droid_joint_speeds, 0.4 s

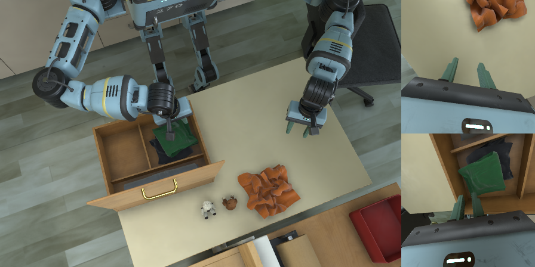R joints 108 43 -78 109 91 -86 69, 480 -143 939, 0 23 -97, -5 -97 -23, 18. L joints 114 36 -88 79 85 -77 8, 635 206 912, 19 -12 -97, -58 -82 -1, 46. Torso joints 403. Base. Camera 902 -242 2017, -31 13 -94, 35 94 1

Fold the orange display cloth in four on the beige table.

[0.00, 0.00, 0.00, 0.00, 0.00, 0.00, 0.00, 0.84, -0.06, 0.07, 0.06, 0.04, 0.00, 0.17, -0.15, 0.62, 0.000, 0.000, 0.000, 0.000]
